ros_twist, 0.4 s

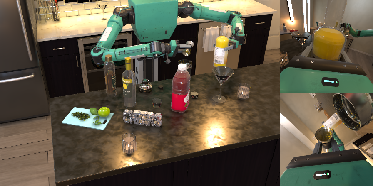R 567 63 247, 8 99 -11, -48 -6 -87, 29. L 574 286 226, 42 -91 -1, -91 -42 -2, 81. Base. Camera 2229 -715 1042, -82 23 -52, 28 96 -2

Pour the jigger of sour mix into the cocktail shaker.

right_twist: {linear: {x: 0.001, y: 0.001, z: 0.000}, angular: {x: 0.00, y: 0.00, z: 0.00}}
right_gripper: {position: 0.000}
left_twist: {linear: {x: 0.000, y: 0.000, z: 0.000}, angular: {x: 0.00, y: 0.00, z: 0.00}}
left_gripper: {position: 0.071}
cmd_vel: {linear: {x: 0.000, y: 0.000}, angular: {z: 0.000}}
